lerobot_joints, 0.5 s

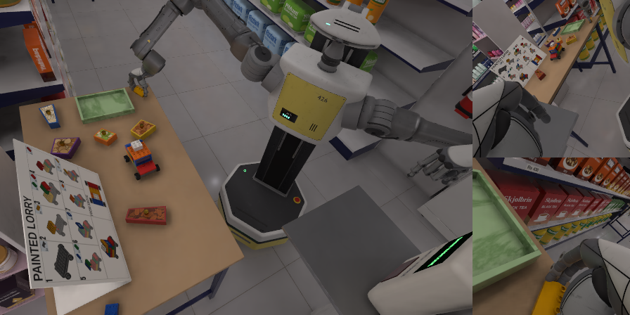R joints 79 128 -126 103 -126 48 -72, 191 -765 16, 1 0 -100, -9 -100 0, 57, tips 13 15 134, 25 89 135, 6 89 135, -11 44 65. L joints -35 86 88 131 145 -93 -16, 270 397 379, 0 1 -100, -42 91 1, 55, tips 11 -2 134, 16 -100 136, 7 -47 80, -11 -44 71. Torso joints 616. Base. Camera 923 55 867, -60 -20 -77, -49 86 16
{"right_j1.pos": 79.2, "right_j2.pos": 128.1, "right_j3.pos": -126.5, "right_j4.pos": 103.0, "right_j5.pos": -125.5, "right_j6.pos": 48.1, "right_j7.pos": -71.9, "right_grip.pos": 55, "right_thumb_x.pos": 12.7, "right_thumb_y.pos": 15.0, "right_thumb_z.pos": 134.0, "right_index_x.pos": 25.4, "right_index_y.pos": 88.5, "right_index_z.pos": 135.3, "right_middle_x.pos": 6.4, "right_middle_y.pos": 88.7, "right_middle_z.pos": 135.2, "right_ring_x.pos": -10.9, "right_ring_y.pos": 43.8, "right_ring_z.pos": 64.9, "left_j1.pos": -35.0, "left_j2.pos": 86.3, "left_j3.pos": 88.2, "left_j4.pos": 130.8, "left_j5.pos": 144.9, "left_j6.pos": -93.5, "left_j7.pos": -16.1, "left_grip.pos": 53, "left_thumb_x.pos": 10.6, "left_thumb_y.pos": -2.0, "left_thumb_z.pos": 133.8, "left_index_x.pos": 16.2, "left_index_y.pos": -99.7, "left_index_z.pos": 135.5, "left_middle_x.pos": 6.6, "left_middle_y.pos": -46.7, "left_middle_z.pos": 80.2, "left_ring_x.pos": -11.1, "left_ring_y.pos": -43.8, "left_ring_z.pos": 71.3, "t1.pos": 615.9, "forward.pos": 0.0, "left.pos": 0.0, "turn_left.pos": 0.0}

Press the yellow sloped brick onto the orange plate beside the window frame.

{"right_j1.pos": 81.7, "right_j2.pos": 128.4, "right_j3.pos": -115.3, "right_j4.pos": 107.7, "right_j5.pos": -117.6, "right_j6.pos": 69.6, "right_j7.pos": -66.2, "right_grip.pos": 41, "right_thumb_x.pos": 15.7, "right_thumb_y.pos": 51.8, "right_thumb_z.pos": 124.9, "right_index_x.pos": 23.7, "right_index_y.pos": 68.6, "right_index_z.pos": 132.3, "right_middle_x.pos": 5.9, "right_middle_y.pos": 69.8, "right_middle_z.pos": 131.1, "right_ring_x.pos": -11.0, "right_ring_y.pos": 45.9, "right_ring_z.pos": 60.0, "left_j1.pos": -35.0, "left_j2.pos": 86.4, "left_j3.pos": 88.2, "left_j4.pos": 130.7, "left_j5.pos": 145.0, "left_j6.pos": -93.5, "left_j7.pos": -16.0, "left_grip.pos": 53, "left_thumb_x.pos": 10.2, "left_thumb_y.pos": -2.7, "left_thumb_z.pos": 133.8, "left_index_x.pos": 16.2, "left_index_y.pos": -99.7, "left_index_z.pos": 135.6, "left_middle_x.pos": 6.6, "left_middle_y.pos": -46.7, "left_middle_z.pos": 80.3, "left_ring_x.pos": -11.1, "left_ring_y.pos": -44.1, "left_ring_z.pos": 70.5, "t1.pos": 615.0, "forward.pos": -0.1, "left.pos": 0.1, "turn_left.pos": 0.0}
